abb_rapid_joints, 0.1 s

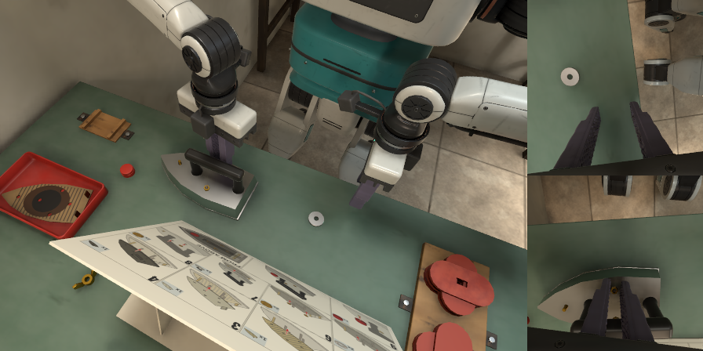R joints 98 35 -104 114 -90 79 -97, 402 -117 55, 4 0 -100, 7 100 0, 15. L joints 98 44 -104 133 -92 80 6, 310 148 54, 0 0 -100, -99 -13 0, 46. Torso joints 315. Base. Camera 666 118 580, -46 -24 -86, -52 85 4
T_ROB_R: MoveAbsJ [97.6,34.6,-103.6,114.1,-90.3,78.7,-96.7], vmax, fine, tool0;
T_ROB_R: g_MoveTo 15.5;
T_ROB_L: MoveAbsJ [97.9,43.8,-104.5,133.4,-92.0,79.7,6.3], vmax, fine, tool0;
T_ROB_L: g_MoveTo 45.6;
Set_torso [315.4];
Set_base [0.0,0.0,0.0];

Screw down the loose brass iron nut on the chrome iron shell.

T_ROB_R: MoveAbsJ [97.4,36.1,-103.7,114.5,-90.3,77.7,-125.5], vmax, fine, tool0;
T_ROB_R: g_MoveTo 24.4;
T_ROB_L: MoveAbsJ [97.8,43.8,-104.5,133.3,-92.2,79.6,6.3], vmax, fine, tool0;
